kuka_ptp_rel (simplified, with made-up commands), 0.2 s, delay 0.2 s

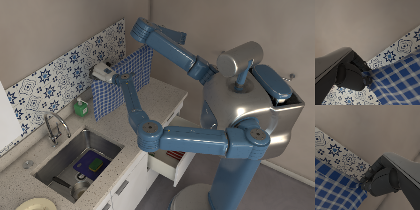R joints 120 24 92 130 -27 -88 -119, 282 -898 1402, 36 -53 -77, 44 -63 64, 0, tips 23 55 178, 35 70 178, 8 67 176, -15 61 80, -31 59 72. L joints 91 -13 -93 77 9 -45 86, 731 -521 1397, 50 -50 -71, -50 50 -71, 0, tips 19 -60 176, 34 -68 177, 9 -72 179, -14 -61 79, -31 -60 72. Torso joints 607. Camera 726 867 2432, -21 -70 -68, -97 25 5

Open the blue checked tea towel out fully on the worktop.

; hold
